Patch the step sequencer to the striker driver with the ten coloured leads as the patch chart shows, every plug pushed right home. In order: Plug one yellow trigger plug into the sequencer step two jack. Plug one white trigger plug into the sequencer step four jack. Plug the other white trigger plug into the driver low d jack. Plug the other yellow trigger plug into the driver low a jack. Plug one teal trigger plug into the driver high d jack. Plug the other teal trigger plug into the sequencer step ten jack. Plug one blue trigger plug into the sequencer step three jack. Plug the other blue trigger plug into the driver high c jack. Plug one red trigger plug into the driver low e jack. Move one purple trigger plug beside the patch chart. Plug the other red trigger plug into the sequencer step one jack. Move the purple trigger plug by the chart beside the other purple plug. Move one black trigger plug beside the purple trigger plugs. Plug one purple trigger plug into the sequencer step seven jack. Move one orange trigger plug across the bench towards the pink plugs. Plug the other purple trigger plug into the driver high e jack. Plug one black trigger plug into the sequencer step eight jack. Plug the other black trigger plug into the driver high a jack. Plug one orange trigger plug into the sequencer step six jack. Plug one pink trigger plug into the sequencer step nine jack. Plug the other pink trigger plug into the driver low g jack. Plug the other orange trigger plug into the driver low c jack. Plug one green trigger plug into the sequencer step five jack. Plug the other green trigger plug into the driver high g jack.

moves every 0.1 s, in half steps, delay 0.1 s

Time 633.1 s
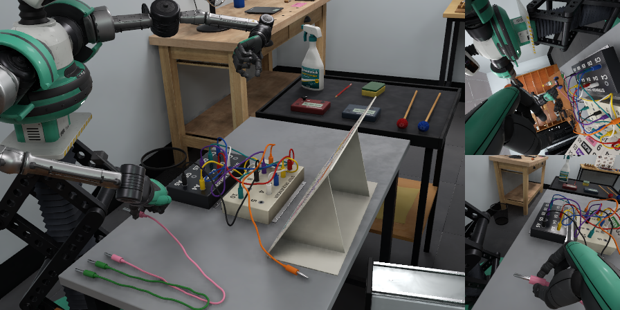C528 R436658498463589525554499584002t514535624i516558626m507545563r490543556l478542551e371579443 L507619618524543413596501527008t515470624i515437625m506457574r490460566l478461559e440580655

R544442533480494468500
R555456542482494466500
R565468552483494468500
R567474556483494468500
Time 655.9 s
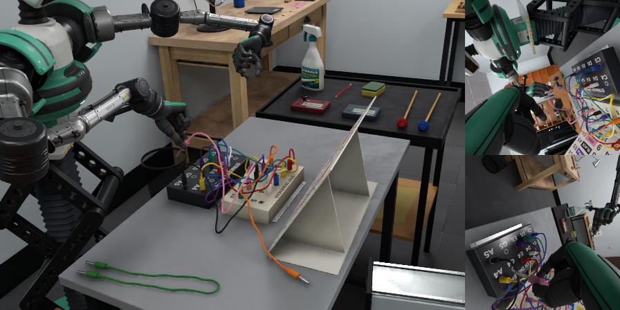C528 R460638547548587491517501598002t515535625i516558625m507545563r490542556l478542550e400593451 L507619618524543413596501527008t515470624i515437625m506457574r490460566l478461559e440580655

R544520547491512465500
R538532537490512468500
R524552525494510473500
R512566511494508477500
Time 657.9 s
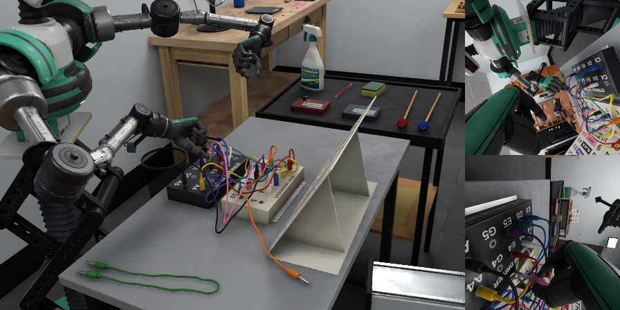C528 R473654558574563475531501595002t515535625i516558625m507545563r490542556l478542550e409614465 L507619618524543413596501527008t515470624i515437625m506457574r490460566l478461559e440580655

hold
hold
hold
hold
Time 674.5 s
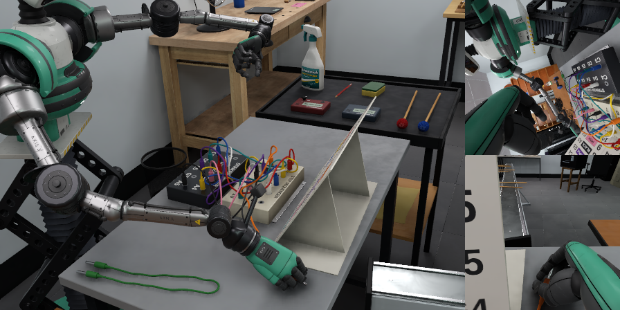C528 R523684466543582538567500426000t517538624i516555625m506543574r490540566l479539560e404627473 L507619618524543413596501527008t515470624i515437625m506457574r490460566l478461559e440580655

R470504482498508501500
R469504483499508503500t496498500i500502501
R469504483501508502500t496498500
R474504486500506500500t495498500
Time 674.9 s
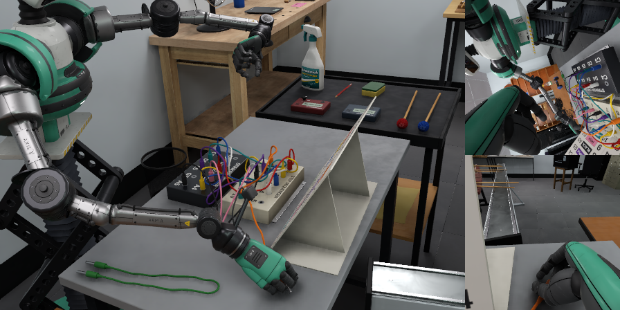C528 R518684462545582536563500422000t517537624i516557626m506543574r490540566l479539560e398628469 L507619618524543413596501527008t515470624i515437625m506457574r490460566l478461559e440580655

R478504489498504501500i499500500
R488498493
R497490499498498504500
R505474504494492509500
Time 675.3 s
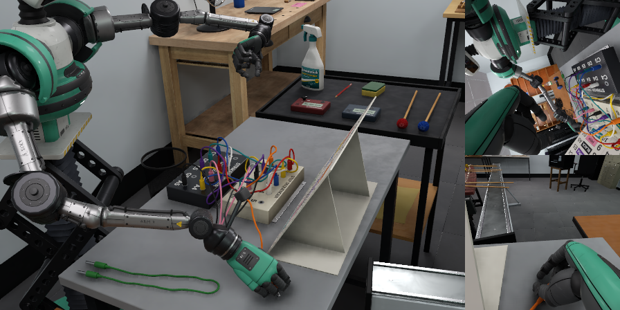C528 R514683460545582534561499421000t514536624i516558626m506543574r490540566l479539560e394628467 L507619618524543413596501527008t515470624i515437625m506457574r490460566l478461559e440580655

R506458505491488511500t500499500
R504460502489482512500t502501500i500499500
R500474500487474513500
R498486497487468513500
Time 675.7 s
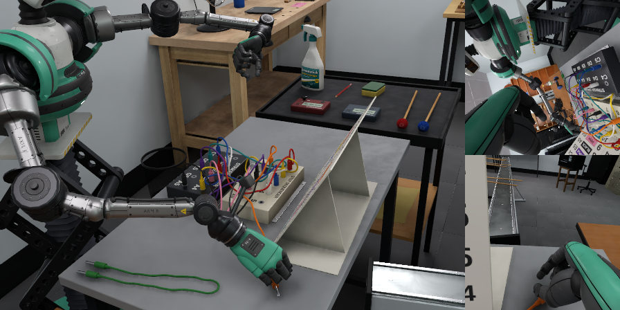C528 R515677461535588533569500428000t514536624i516557626m506543574r490540566l479539560e396624465 L507619618524543413596501527008t515470624i515437625m506457574r490460566l478461559e440580655

R497490499486466512500t501501500
R496492498485466510500
R496492501483466511500
R494492499483464511500
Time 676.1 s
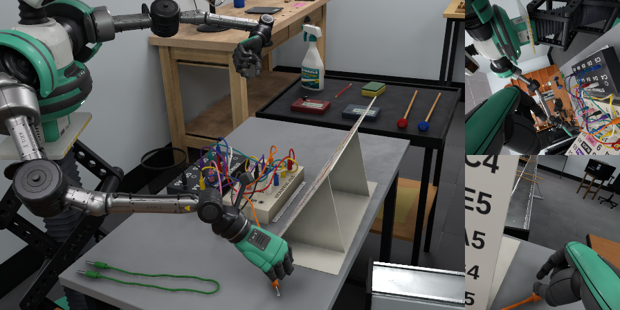C528 R514675461520593530584499446000t515537624i516557626m506543574r490540566l479539560e399619462 L507619618524543413596501527008t515470624i515437625m506457574r490460566l478461559e440580655

R494492499482464510500
R496492498483466507500
R496492501482466505500
R496494501482464505500
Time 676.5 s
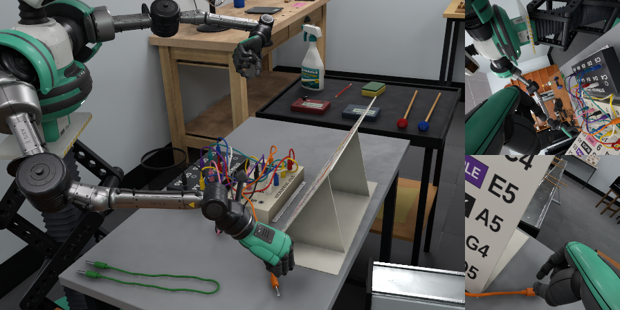C528 R513674460507598521595500469000t515537624i516557626m506543574r490540566l479539560e401616461 L507619618524543413596501527008t515470624i515437625m506457574r490460566l478461559e440580655

R494494502481464504500
R494494502482466502500
R494492502481466501500
R493492500481466501500
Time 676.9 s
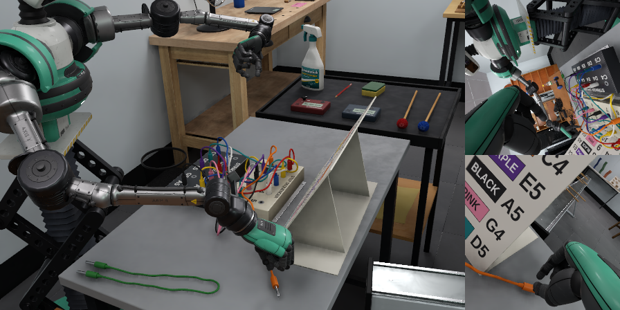C528 R511673460501600508600500493000t515537624i516557626m506543574r490540566l479539560e403615461 L507619618524543413596501527008t515470624i515437625m506457574r490460566l478461559e440580655

R493494500480466499500
R493494500482466498500
R493494500482464498500
R491494501482464495500
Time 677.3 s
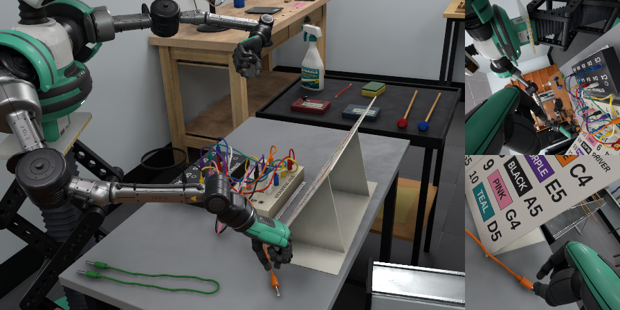C528 R510672459501600492598500522000t515537624i516557626m506543574r490540566l479539560e402613460 L507619618524543413596501527008t515470624i515437625m506457574r490460566l478461559e440580655

R491494501484466494500
R491496501484470494500
R493496500487476495500e493490490
R496498501493486497500
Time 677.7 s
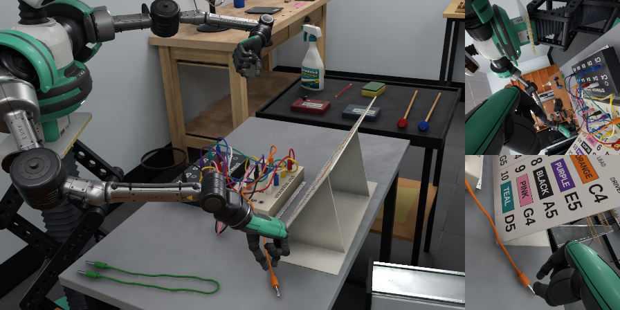C528 R508671459508598482591500541000t515537624i516557626m506543574r490540566l479539560e401612459 L507619618524543413596501527008t515470624i515437625m506457574r490460566l478461559e440580655

hold
hold
R500500500500500500500
Rt500498500i500502500
R504510502500508500500t500493500i499507499
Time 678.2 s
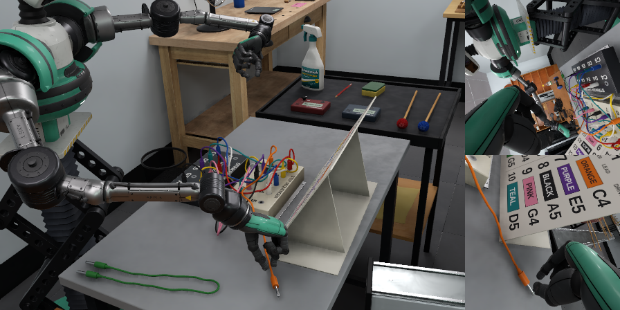C528 R508671459509598481590500544000t515537624i516557626m506543574r490540566l479539560e400611458 L507619618524543413596501527008t515470624i515437625m506457574r490460566l478461559e440580655

R506520505500518500500
R510530508500526500500
R512532507500530500500
R509534506500522500500
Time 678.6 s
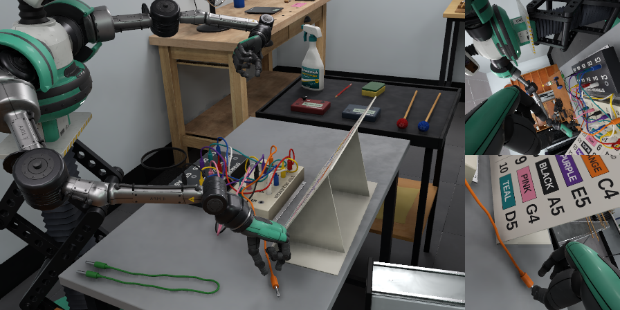C528 R510676460506598480596500529008t515530624i515563625m506544574r490540566l479539560e402614460 L507619618524543413596501527008t515470624i515437625m506457574r490460566l478461559e440580655

R504532502500512500500
R500530500
R500526500
R498520501499500498500
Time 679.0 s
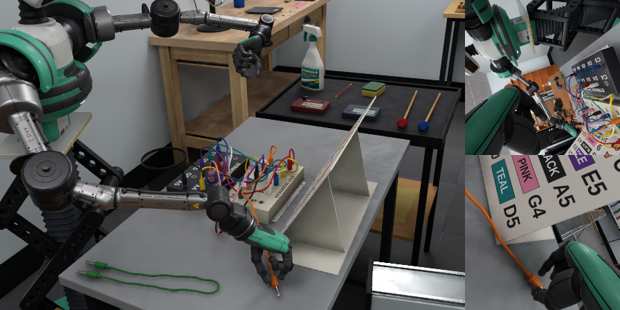C528 R511682461504598480597500524008t515530624i515563625m506544574r490540566l479539560e403616462 L507619618524543413596501527008t515470624i515437625m506457574r490460566l478461559e440580655

R500514500
hold
Ri500501501
Rt501501500
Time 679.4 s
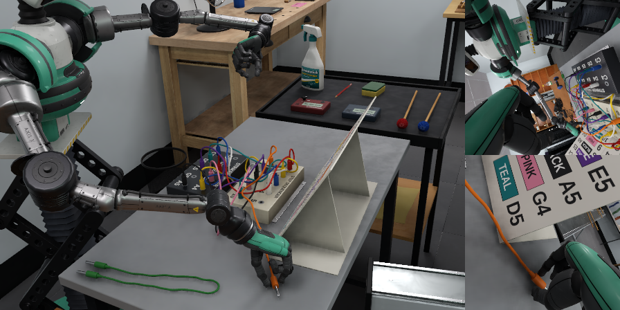C528 R511683461505598480597500524008t514530624i515562625m506543574r490540566l479539560e403617463 L507619618524543413596501527008t515470624i515437625m506457574r490460566l478461559e440580655

hold
Rt501504500i500499500
Rt500505500i500496500
Rt500505500
R497508499t501506500i501495500
Rt501501500i501494500
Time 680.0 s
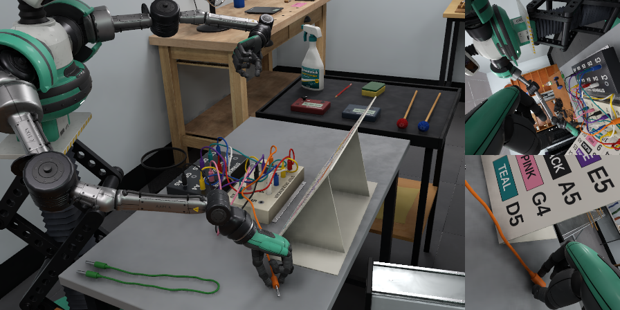C528 R511683461506598480597499524004t514533625i515561626m506543574r490540566l479539560e403617463 L507619618524543413596501527008t515470624i515437625m506457574r490460566l478461559e440580655

Rt501505498i501495498
Rt501510496i502490496m500500497r500500497l500500498
Rt502515495i503485494l501500497
Rm500500497r500500497
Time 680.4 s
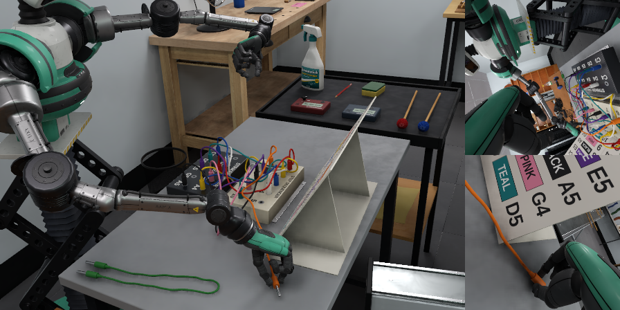C528 R511683461506598480597499524001t515535624i516559625m506544573r490540565l478539559e403617463 L507619618524543413596501527008t515470624i515437625m506457574r490460566l478461559e440580655

Ri502486495m500500497r500500497l501501497
Rm500500497r500500497
Rm500500497l500500498
Rt501512496m500500497r500500497l500500498
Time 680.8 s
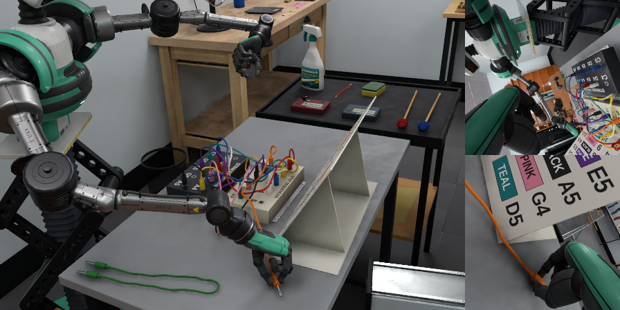C528 R511683461506598480597499524001t515536624i516559625m506544570r490540561l479540555e403617463 L507619618524543413596501527008t515470624i515437625m506457574r490460566l478461559e440580655

hold
Rm500500497r500501497l500501498
hold
Rt502512496m500500497l500501498
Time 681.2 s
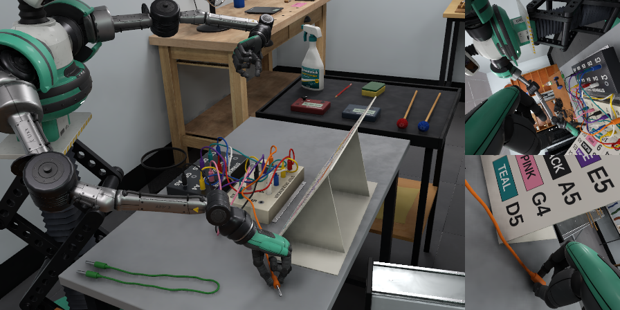C528 R511683461506598480597499524001t514536624i516559625m506544566r490541558l478540553e403617463 L507619618524543413596501527008t515470624i515437625m506457574r490460566l478461559e440580655

hold
R497504499m500501498r500501499l500501499
R497500499
R500494500
R500488500r499501499
R498474501t502508498i502490497m500500499
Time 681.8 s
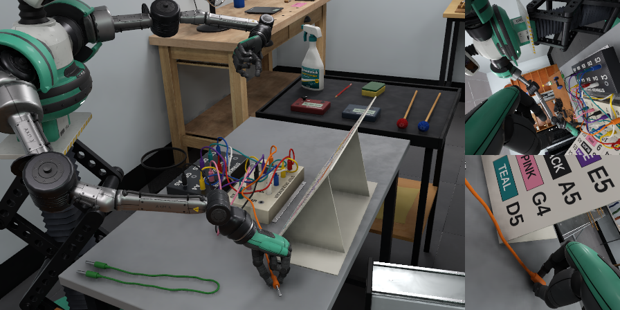C528 R511683461505598480597500524001t514536624i516559625m507545563r490542556l478542551e403617463 L507619618524543413596501527008t515470624i515437625m506457574r490460566l478461559e440580655

R495464503500502500500t501504499i501494498
R489454505500508500500m500500501r500500501
R485450506500512500500l501499501
R480448492500518500500t501507498
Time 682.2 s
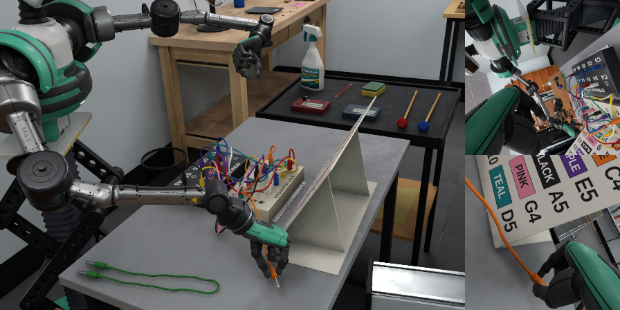C528 R510677461505598480598500521002t515535624i516559625m507545563r490542556l478542551e401615460 L507619618524543413596501527008t515470624i515437625m506457574r490460566l478461559e440580655

R477452474501522502500t501508498i501492498
R476458451501526502500t501510497i501491497r500501499l500501500
R473464439499530503500t502511497i502489497m500500499l500501499
R456468453498532501500t501506498i501493498
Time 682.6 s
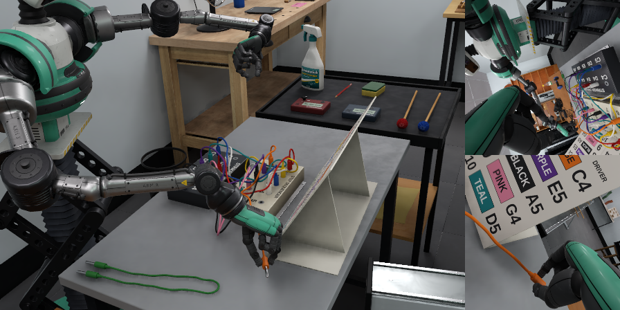C528 R505667456502598479600500507002t515535624i516559625m507545564r490542557l478541552e397611456 L507619618524543413596501527008t515470624i515437625m506457574r490460566l478461559e440580655

R441470477498534501500i501494498m500499500
R425470500498534501500m500500501r500500501l500499501
R421472515498534501500t502508498i501492498
R418476529501532502500t502510497i501491497m500501500r499500500e456448472
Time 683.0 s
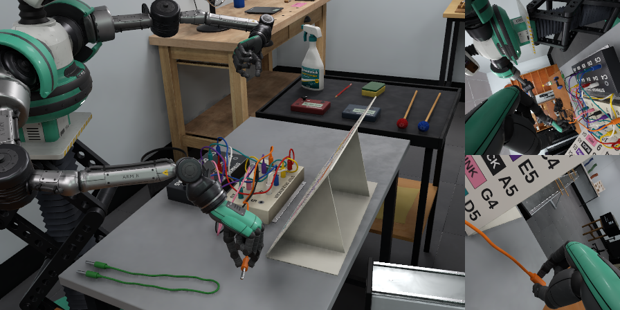C528 R494660450496598479598500483002t515535624i516559625m507544564r490543556l478542551e388604450 L507619618524543413596501527008t515470624i515437625m506457574r490460566l478461559e440580655

R422482539501528502500t502511497i502490497r500500499l501501499
R421484544499526503500t502512496i502488496m500500499
R422486546499526503500t502514495i502487495
R425488546499526503500
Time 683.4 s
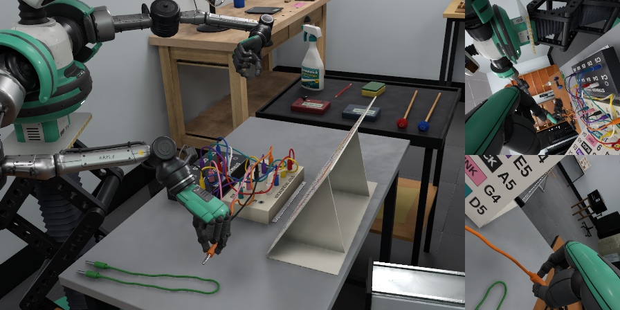C528 R475656459492598480592499460002t515535624i516558625m507545563r490543556l478542551e378592444 L507619618524543413596501527008t515470624i515437625m506457574r490460566l478461559e440580655

R429494549499524503500
R444514556502522503500i502487495
R461534560502520503500
R473550567499520503500
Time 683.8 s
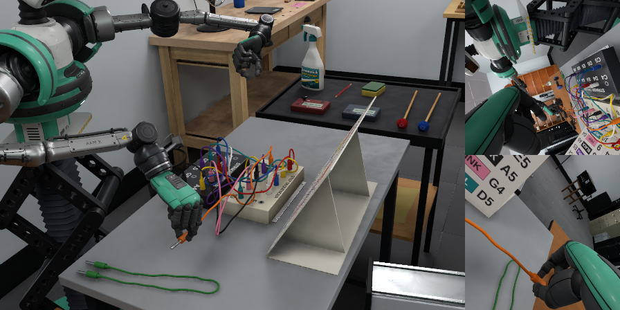C528 R463655468489598482585500447001t515535624i516558625m507545563r490543556l479542551e377590444 L507619618524543413596501527008t515470624i515437625m506457574r490460566l478461559e440580655

R479556568498520501500t502512496i502489496
R481558568500518500500t501510497i501490497
R479556565501516502500t501506499i501495499
R475552559499516503500m500500501l500499501
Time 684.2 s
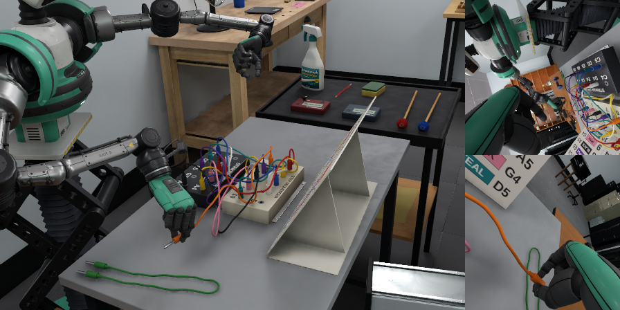C528 R458668484486598484576500434002t515535624i516559625m507545563r490543556l479542551e383611451 L507619618524543413596501527008t515470624i515437625m506457574r490460566l478461559e440580655

R470548548498516501500i501494498r500500501
R465542534500516500500m500500502
R463536523500514500500
R471530515
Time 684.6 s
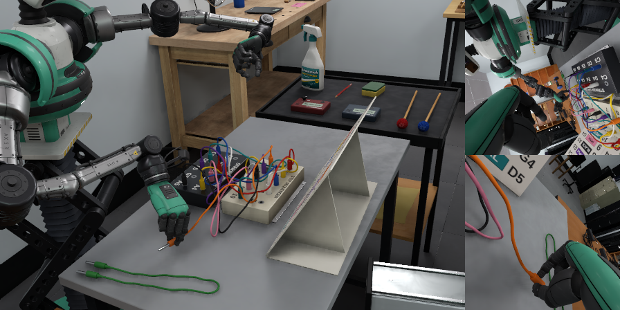C528 R453676492484598486568501427002t515535625i516559625m507545564r490543557l478541552e383619456 L507619618524543413596501527008t515470624i515437625m506457574r490460566l478461559e440580655

R484524509500504500500
R494518502
R500512500
hold
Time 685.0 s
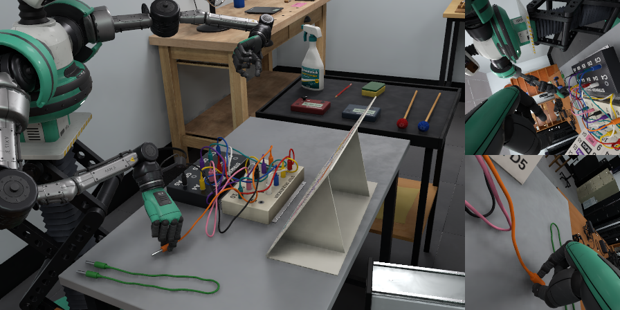C528 R449682494483598486565501424002t515535625i516559625m507545565r490543557l478541552e382622458 L507619618524543413596501527008t515470624i515437625m506457574r490460566l478461559e440580655

R500500500
Re505494497
hold
hold
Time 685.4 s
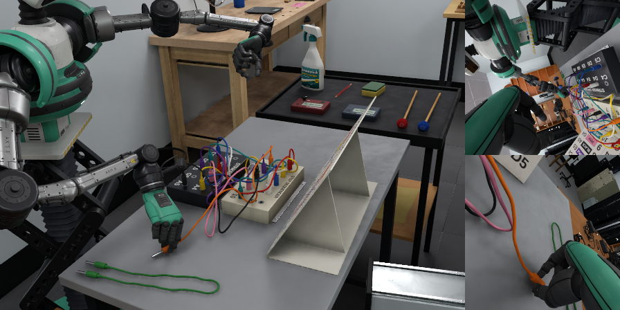C528 R449683494483598486565501424002t515535625i516559625m507545565r490543557l478541552e382622458 L507619618524543413596501527008t515470624i515437625m506457574r490460566l478461559e440580655

hold
Rt501505499i501495499
Rt500502500i500498500
Rt500499500i500501500
Rt500499500
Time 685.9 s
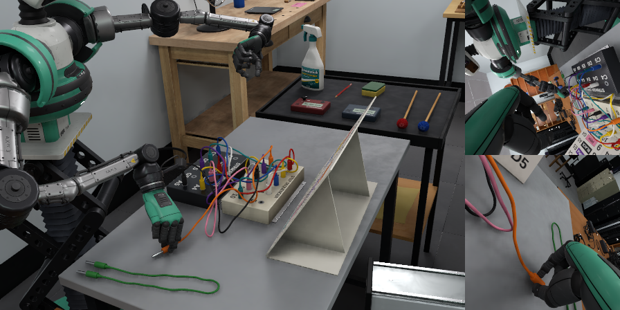C528 R449682494483598486565501424003t515534625i516559626m507545565r490543557l478541552e383621457 L507619618524543413596501527008t515470624i515437625m506457574r490460566l478461559e440580656

Rt500498499i500502499
Rt500497500i499503500
Rt500497500
Rm500500502r500498503l500499502
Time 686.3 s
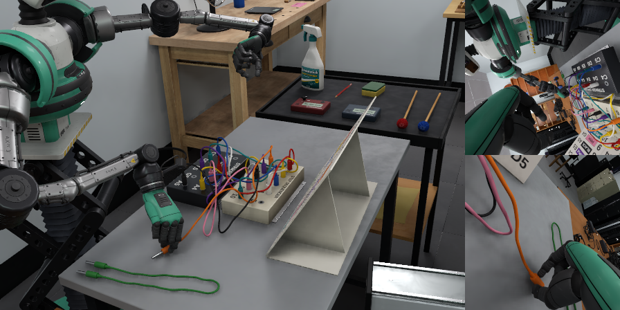C528 R449682494483598486565501424006t515532624i516561625m507545565r490543557l478541552e383621457 L507619618524543413596501527008t515470624i515437625m506457574r490460566l478461559e440580656

R500498500i500501500m500501504r500498504l501497503
R500484500m500499506r500499504l501499505
R501466497500496500500m499500504
R506452491502482496500r500500502l500500502
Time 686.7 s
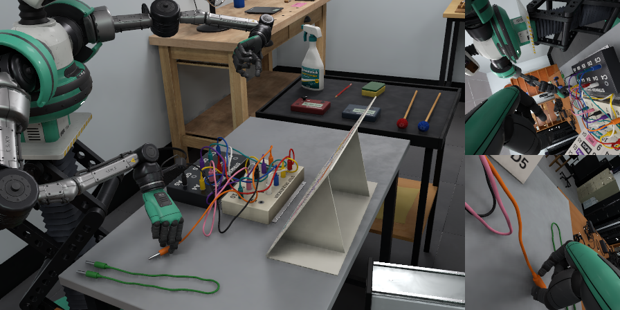C528 R449680494483598486565501424009t515530625i515563625m507544570r490541561l479539556e383620457 L507619618524543413596501527008t515470624i515437625m506457574r490460566l478461559e440580656

R511448485505468494500m500500502r500500502l500500502
R516452477508454494500m500500502r500500502
R518460473510446493500r500500502l500500502
R520464472513442494500m500500502r500500502
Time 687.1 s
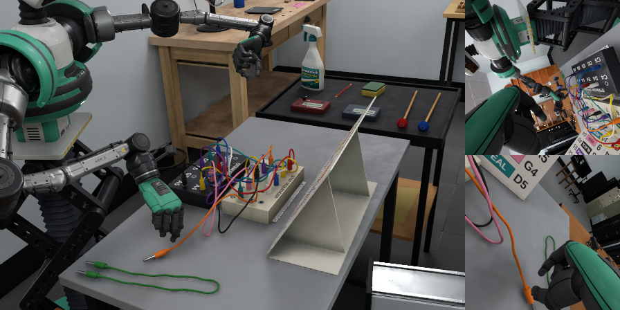C528 R451672491489598486579500439009t515530625i515563626m506544572r490541563l479539558e379609450 L507619618524543413596501527008t515470624i515437625m506457574r490460566l478461559e440580655

R519468475513442494500
R515474483512442497500r500499501
R508484490509440499500m500499501r500499501
R505492497507440500500
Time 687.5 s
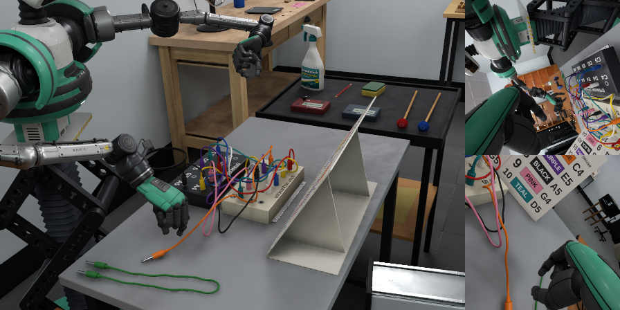C528 R455665486497600491597500477009t515530625i515563626m506544574r490541565l478539559e374584443 L507619618524543413596501527008t515470624i515437625m506457574r490460566l478461559e440580655

R503498501507440500500
R501502502507440500500
R500500500506442501500
R502500499506448501500
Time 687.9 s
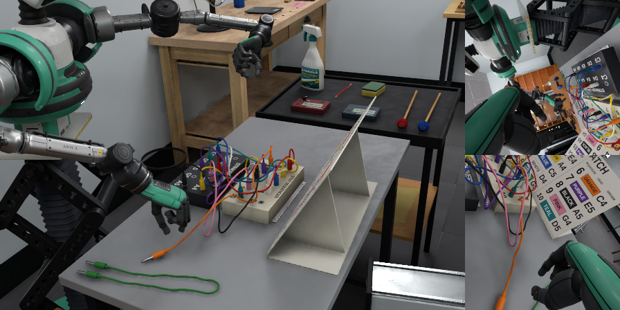C528 R456665487501600494597501525008t515530625i515563625m506543574r490540566l478539559e372570443 L507619618524543413596501527008t515470624i515437625m506457574r490460566l478461559e440580656

R503500501504454499500e515478504
R503500501503458501500
R503498501503460501500
R503500501503462501500e494528495
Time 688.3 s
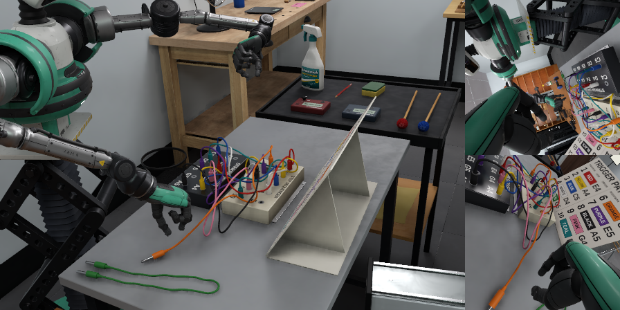C528 R456664487501600496585501552008t515530625i515563625m506543574r490540566l478539559e375566444 L507619618524543413596501527008t515470624i515437625m506457574r490460566l478461559e440580656

R502500503503460501500
R502500506504450502500
R501500504505442504500
R502498506504440502500
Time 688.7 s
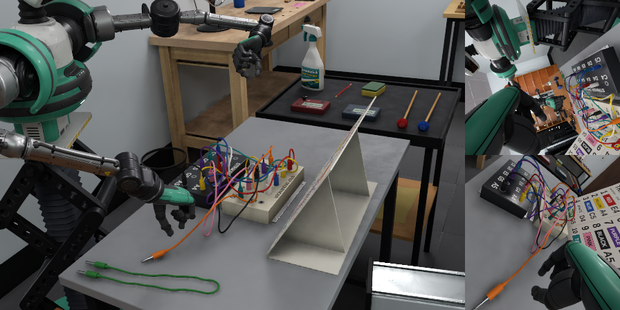C528 R457665487501600499562500578008t515530625i515563625m506543574r490540566l478539559e374579443 L507619618524543413596501527008t515470624i515437625m506457574r490460566l478461559e440580655

R502498503502440503500
R502500503501440504500
R502500503501440504500
R501504504499440503500
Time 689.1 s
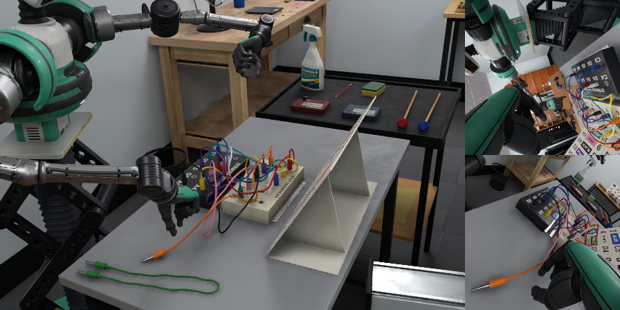C528 R457664488499600501529500596008t515530625i515563625m506543574r490540566l478539559e375594444 L507619618524543413596501527008t515470624i515437625m506457574r490460566l478461559e440580655

R501510509499440503500
R502518513498440504500
R501524516498440504500
R500526517498440504500
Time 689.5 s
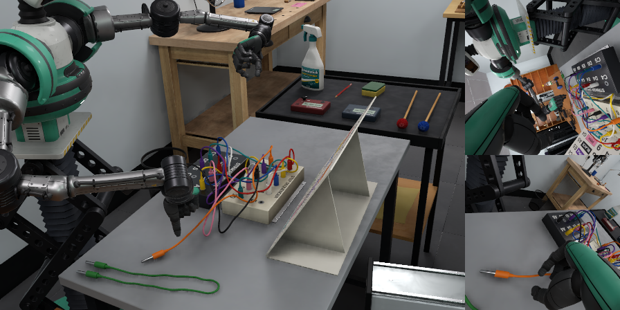C528 R457667490497600500481500598008t515530625i515563625m506543574r490540566l478539559e388611453 L507619618524543413596501527008t515470624i515437625m506457574r490460566l478461559e440580655

R500524517498442504500
R500518514497454502500
R500514510498470501500
R498508504498484501500
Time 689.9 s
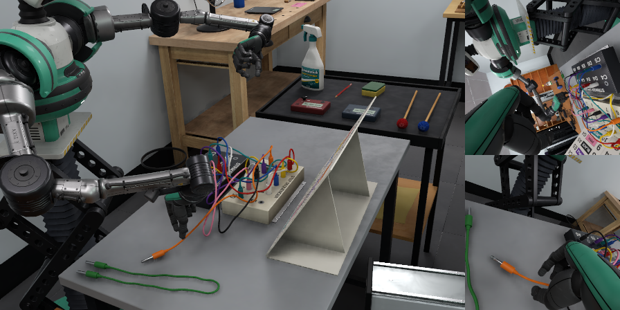C528 R457671493496600498449500586008t515530625i515563625m506543574r490540566l478539559e395615458 L507619618524543413596501527008t515470624i515437625m506457574r490460566l478461559e440580655

hold
hold
hold
hold
R492498488500512500500
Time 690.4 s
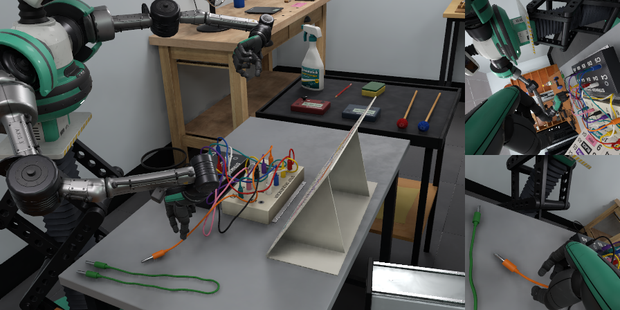C528 R457672494495600497443500582008t515530625i515563625m506543574r490540566l478539559e397616459 L507619618524543413596501527008t515470624i515437625m506457574r490460566l478461559e440580655

R483498475502522499500
R477498467502526499500
R477498470500524500500
R485498481500516500500
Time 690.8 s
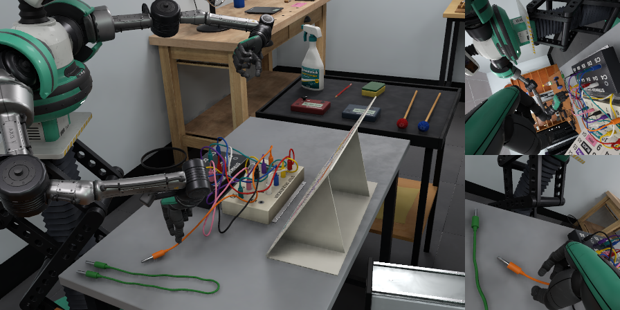C528 R454672490495600498454500589008t515530625i515563625m506543574r490540566l478539559e391614455 L507619618524543413596501527008t515470624i515437625m506457574r490460566l478461559e440580655

R495500493
hold
hold
hold
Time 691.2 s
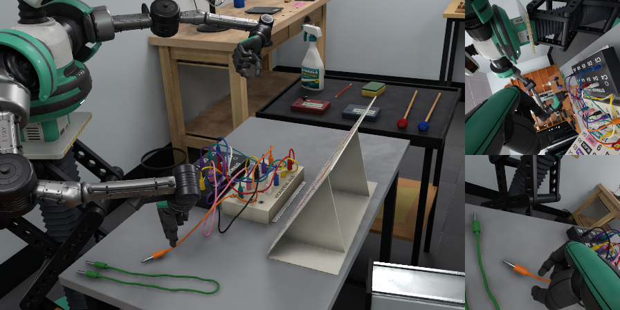C528 R453672487495600498460500592008t515530625i515563625m506543574r490540566l478539559e388612453 L507619618524543413596501527008t515470624i515437625m506457574r490460566l478461559e440580655

hold
hold
R498500501
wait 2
R499500498
hold
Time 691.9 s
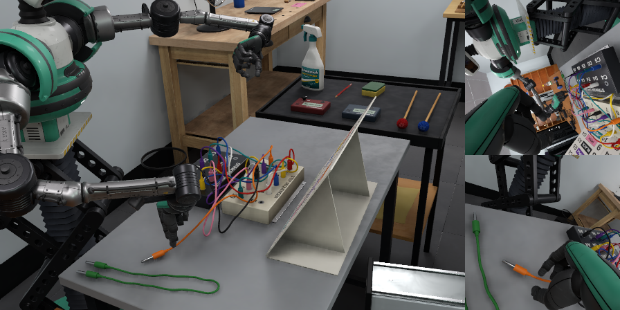C528 R452672488495600498460500592008t515530625i515563625m506543574r490540566l478539559e388612453 L507619618524543413596501527008t515470624i515437625m506457574r490460566l478461559e440580655

R493506500
R481516504500504500500
R467528505500506500500e475486485
R459536504500508500500
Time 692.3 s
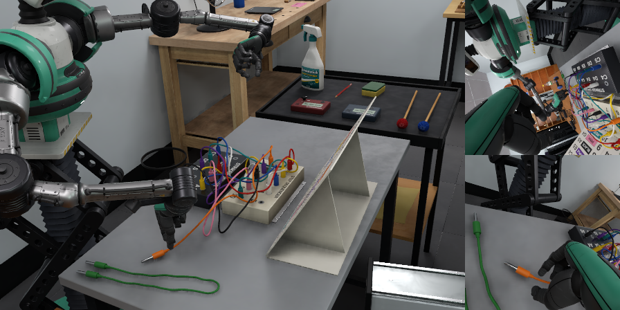C528 R450675488495600498461500592008t515530625i515563625m506543574r490540566l478539559e386611453 L507620618524543413596501527008t515470624i515437625m506457574r490460566l478461559e440580655

R466538504500506500500
R482536502
R496530501502502499500
R498522501
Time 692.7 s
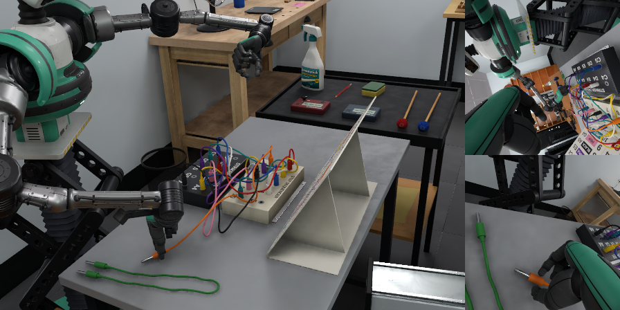C528 R444682489495600498464500593008t515530625i515563625m506543574r490540566l478539559e382610451 L507619618524543413596501527008t515470624i515437625m506457574r490460566l478461559e440580655

R498512501
hold
hold
hold
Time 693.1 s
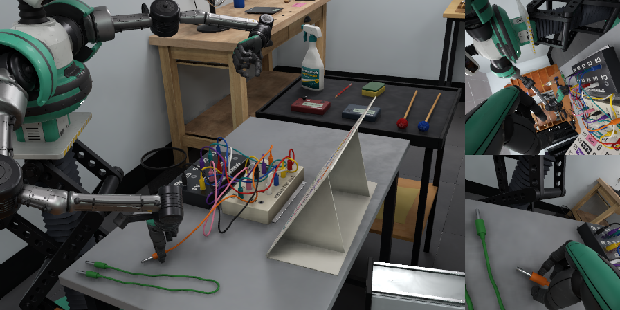C528 R444684489496600499465500594008t515530625i515563625m506543574r490540566l478539559e382611451 L507619618524543413596501527008t515470624i515437625m506457574r490460566l478461559e440580655

Rt500504500i500497500
Rt500506500i500495500
hold
R498508501t500507499i501494500
